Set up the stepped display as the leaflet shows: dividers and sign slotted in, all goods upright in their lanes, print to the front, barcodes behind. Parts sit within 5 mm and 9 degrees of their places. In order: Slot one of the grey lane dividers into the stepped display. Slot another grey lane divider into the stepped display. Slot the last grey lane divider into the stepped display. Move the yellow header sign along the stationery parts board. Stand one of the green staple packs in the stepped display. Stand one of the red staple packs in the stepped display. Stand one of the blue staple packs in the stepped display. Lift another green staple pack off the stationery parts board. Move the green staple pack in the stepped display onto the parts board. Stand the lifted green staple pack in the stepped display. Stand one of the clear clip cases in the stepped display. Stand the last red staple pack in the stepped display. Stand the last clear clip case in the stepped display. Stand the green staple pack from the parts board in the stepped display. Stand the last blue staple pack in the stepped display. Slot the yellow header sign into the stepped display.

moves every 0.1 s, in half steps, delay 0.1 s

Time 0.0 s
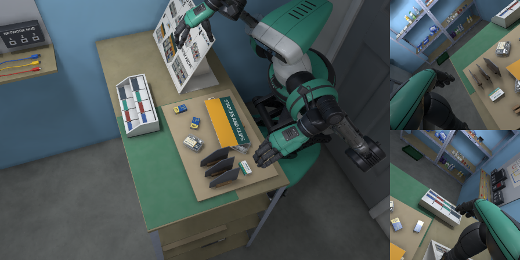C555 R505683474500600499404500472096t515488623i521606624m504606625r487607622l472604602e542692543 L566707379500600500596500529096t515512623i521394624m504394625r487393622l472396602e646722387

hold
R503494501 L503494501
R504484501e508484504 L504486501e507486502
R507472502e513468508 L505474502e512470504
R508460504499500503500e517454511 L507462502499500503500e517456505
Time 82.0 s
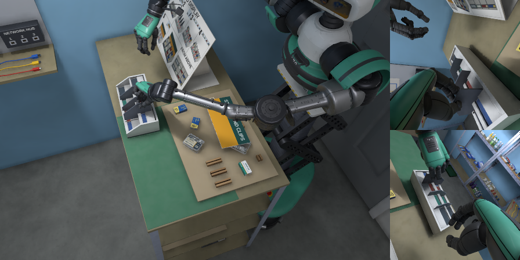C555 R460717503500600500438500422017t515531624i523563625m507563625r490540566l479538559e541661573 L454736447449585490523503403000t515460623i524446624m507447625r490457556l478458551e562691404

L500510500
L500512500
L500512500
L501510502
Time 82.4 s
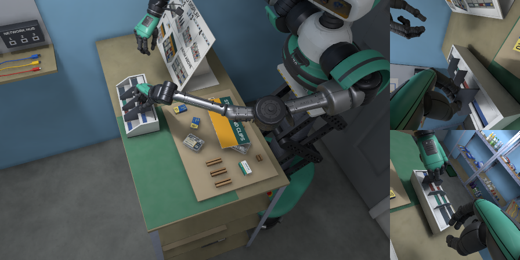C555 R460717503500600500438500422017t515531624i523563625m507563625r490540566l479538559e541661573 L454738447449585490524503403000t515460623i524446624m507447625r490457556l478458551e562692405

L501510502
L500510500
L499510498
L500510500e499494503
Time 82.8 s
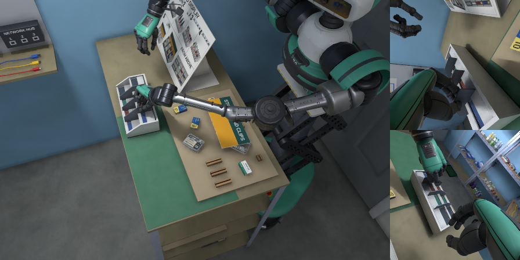C555 R460717503500600500438500422017t515531624i523563625m507563625r490540566l479538559e541661573 L454741447449586490524503403000t515460623i524446624m507447625r490457556l478458551e562693406

L500510500e498492501
hold
hold
hold
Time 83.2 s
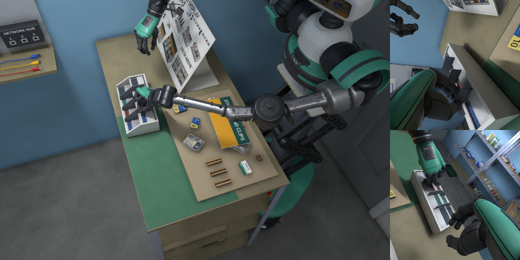C555 R460717503500600500438500422017t515531624i523563625m507563625r490540566l479538559e541661573 L454742447449585490523503403000t515460623i524446624m507447625r490457556l478458551e562692406

Lt500492497i498505498m499507496
Lt500497499i499502500m500502499
Lt500501500i500499500m500499500
Lt500501500i501499500
Lt500502500i501498500m500498500
Lt500502500i500497500m500497500
Lt500506500i500494500m500492500r500501501l500501501
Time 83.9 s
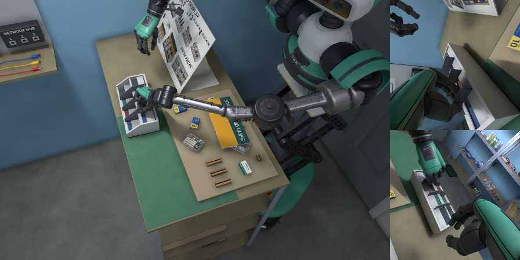C555 R460717503500600500438500422017t515531624i523563625m507563625r490540566l479538559e541661573 L454743447449585490523503403003t515462624i524444625m507445625r490457556l478458551e562692406

Lt500512500i500488500m500488500r500502504l500501504
Lt500516501i500484501m500484501l500501503
Lt500518501i500482501m499483501r500503504l501501506
Lt500519500i500482500m499482500r500501505
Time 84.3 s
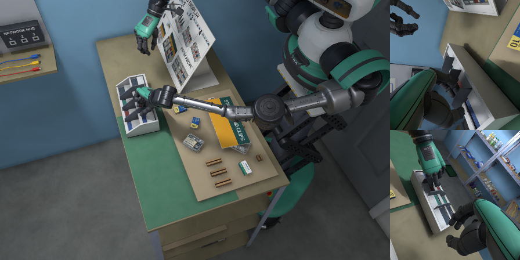C555 R460717503500600500438500422017t515531624i523563625m507563625r490540566l479538559e541661573 L454743447449585490523503403038t515479625i524426626m507426626r490460561l478460555e562692406

Lt500519500i500482500m500483500
Lt500518500i499482500m500483500r500499503
Lt501515501i499486501m500483500l500501501
Lt500515498i500487499m500481499r500500501
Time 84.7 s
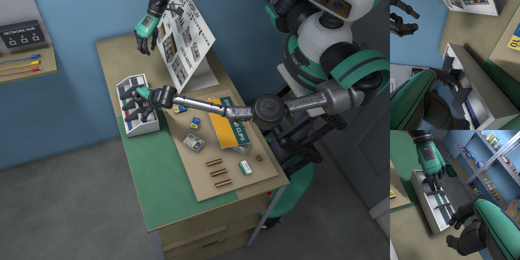C555 R460717503500600500438500422017t515531624i523563625m507563625r490540566l479538559e541661573 L454743446449585490524503403078t515500625i524405626m507409626r490460565l479460559e562692406

Li500492498m500481498
Lm500482498
Lm500485497
Lm500485497
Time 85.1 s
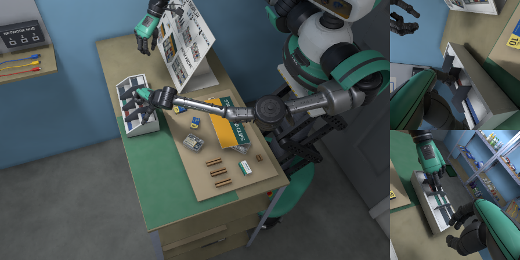C555 R460717502500600500438500422017t515531624i523563625m507563625r490540566l479538559e541661573 L454742445449585490524503403096t515512623i524397625m506398626r490460566l479461560e562692406

Lm500485496
Lm500485496
Lm501484496
hold
Lm501484495
Lm500483495
hold
Lm500483495
hold
Lm501482494
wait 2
Lm500482494
hold
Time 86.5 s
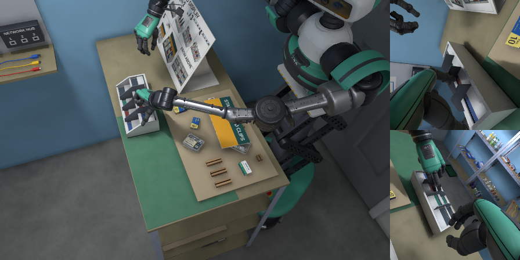C555 R460717502500600500438500422017t515531624i523563625m507563625r490540566l479538559e541661573 L454743444449585490524503403096t515512623i524396625m506394625r490460566l479461560e562693405

Lm500482494
hold
Lm500481494
hold
hold
hold
hold
Lm500481494
Lm500480494
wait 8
L500496519
L502476518
L507454519501500497500
L521444516502490493500
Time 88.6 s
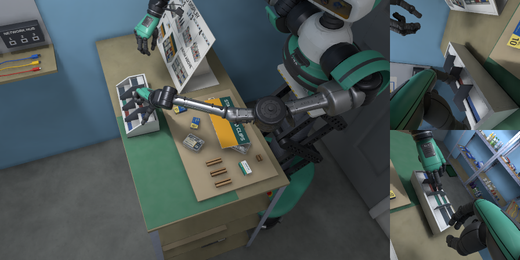C555 R460717502500600500438500422017t515531624i523563625m507563625r490540566l479538559e541661573 L454740445449586490524503403096t515512623i524396625m506392625r490460566l479461560e562692404

L542446511502480489500m501493498
L566464500507466483500m500513504
L585482495510458480500m500516505
L592494497512452479500m500513503
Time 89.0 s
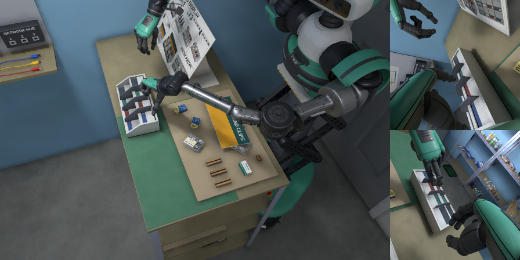C555 R460717503500600499438500422017t515531624i523563625m507563625r490540566l479538559e541661573 L465730447459590485542503409096t515512623i524396625m506385623r490460566l479461560e564687393

L593498499512450479500e530472441
L592500501510450481500
L591500500509450484500
L593500499510450486500
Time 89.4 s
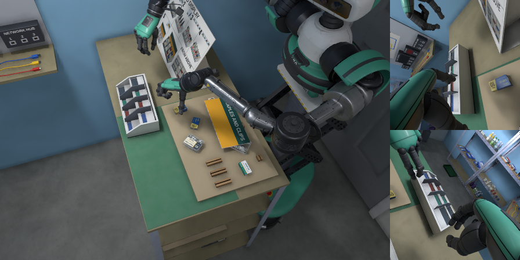C555 R460717503500600500438500422017t515531624i523563625m507563625r490540566l479538559e541661573 L485730446477595481571503430096t515512623i524396625m507394625r490460566l479461560e571682379

L592500497512448487500
L592500497511448490500
L592498497509448490500e517498481
L593498499510448492500e516500484
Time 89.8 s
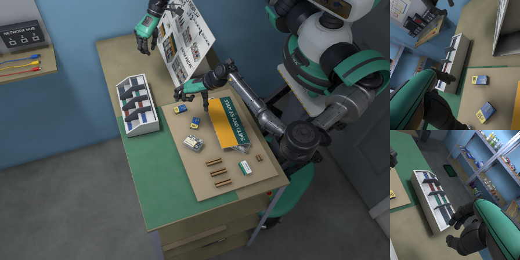C555 R460717503500600500438500422017t515531624i523563625m507563625r490540566l479538559e541661573 L505730446491598483592502461096t515512623i524396625m507394625r490460566l479461560e577682372

L592500497511448496500e513506489
L592512497509448497500e508512493
L588526497508450499500
L578548498506456500500
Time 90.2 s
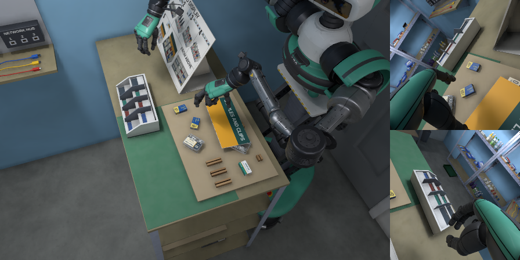C555 R460717503500600500438500422017t515531624i523563625m507563625r490540566l479538559e541661573 L524731445498599490600502498096t515512623i524396625m507394625r490460566l479461560e580683369

L568564499506464500500
L551560499504474501500
L534542499503482501500
L516522498
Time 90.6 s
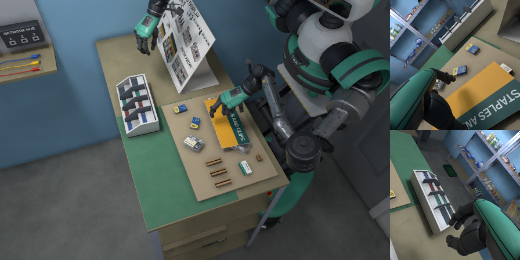C555 R460717503500600500438500422017t515531624i523563625m507563625r490540566l479538559e541661573 L537743445498600494597503522096t515512623i524396625m507394625r490460566l479461560e581691369

hold
hold
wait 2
Lt500503499i500494498m500498500r500500502
Lt500511495i499487494m499492496r499498516l500500505
